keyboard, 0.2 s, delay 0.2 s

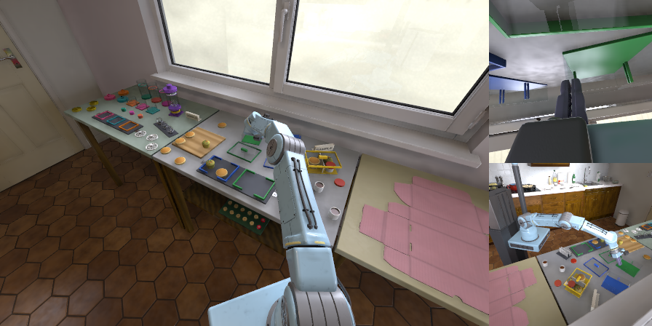R 88 619 901, 21 79 58, -94 0 34, 2. Base. Head -18 42. Camera 1462, 0 67 74, 100 0 0

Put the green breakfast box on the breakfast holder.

> a5 r30 s17 e9 x2
